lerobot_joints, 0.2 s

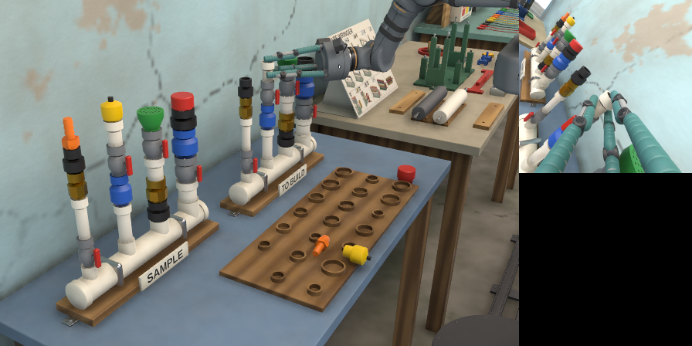R joints -92 107 80 73 89 90 -93, 672 257 1101, 70 71 -4, 2 3 100, 31. Torso joints 914. Base. Camera -55 1526 1504, 46 -78 -43, -86 -51 0
{"j1.pos": -91.8, "j2.pos": 106.9, "j3.pos": 80.4, "j4.pos": 73.0, "j5.pos": 89.4, "j6.pos": 89.6, "j7.pos": -93.0, "grip.pos": 24, "t1.pos": 913.9, "forward.pos": 0.0, "left.pos": 0.0, "turn_left.pos": 0.0}

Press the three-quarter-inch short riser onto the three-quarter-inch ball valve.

{"j1.pos": -92.1, "j2.pos": 107.0, "j3.pos": 80.4, "j4.pos": 73.1, "j5.pos": 90.1, "j6.pos": 89.2, "j7.pos": -93.6, "grip.pos": 35, "t1.pos": 913.8, "forward.pos": 0.0, "left.pos": 0.2, "turn_left.pos": 0.0}
